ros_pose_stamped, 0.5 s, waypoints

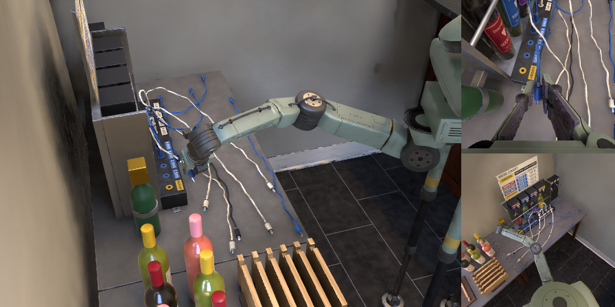R 918 94 956, 31 -49 -82, -84 -54 1, 14. Base. Camera 651 1219 1924, 10 -78 -62, -99 -10 -3
pose: {position: {x: 0.9176, y: 0.0937, z: 0.9564}, orientation: {x: 0.837, y: -0.456, z: 0.263, w: 0.147}}
gripper: {position: 0.0138}
base: {forward: 0.0000, left: 0.0000, turn_left: 0.000}

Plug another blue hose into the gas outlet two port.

pose: {position: {x: 0.9513, y: 0.0202, z: 0.9995}, orientation: {x: 0.815, y: -0.294, z: 0.467, w: 0.174}}
gripper: {position: 0.0000}
